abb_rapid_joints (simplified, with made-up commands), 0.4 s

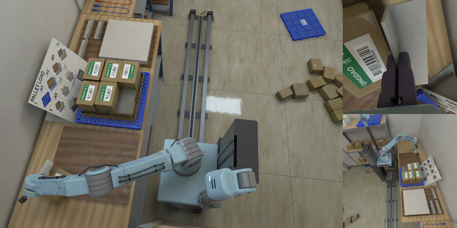R joints -33 63 -30 61 2 49 108, 763 198 142, 38 -15 -91, 87 -28 41, 2. Torso joints 591. Base. Camera 110 284 1391, 4 -39 -92, -99 -11 0
MoveAbsJ [-32.6,63.2,-29.7,60.8,2.4,48.6,108.1], v10, fine, tool0;
g_MoveTo 1.8;
Set_torso [591.4];
Set_base [0.0,0.0,0.0];

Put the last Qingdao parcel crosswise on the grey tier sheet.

MoveAbsJ [-32.8,63.0,-29.7,61.1,2.5,48.4,108.2], v30, fine, tool0;
g_MoveTo 0.0;
Set_base [-1.2,10.2,0.0];
